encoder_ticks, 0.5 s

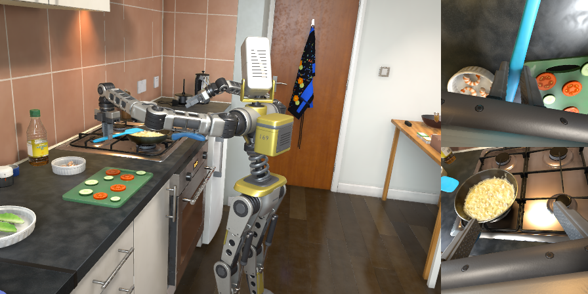R joints 100 44 -78 119 -113 57 45, 488 -33 229, 65 55 -53, 64 -77 0, 110. L joints 101 56 -84 55 -94 106 -85, 505 485 135, 0 0 -100, -99 -11 0, 18. Torso joints 484. Base. Camera -875 1533 618, 56 -78 -29, -80 -60 6
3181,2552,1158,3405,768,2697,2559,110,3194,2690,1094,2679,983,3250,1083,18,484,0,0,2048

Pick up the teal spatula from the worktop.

3181,2552,1158,3405,768,2697,2559,110,3156,2637,1102,2574,963,3212,1611,0,484,0,0,2048
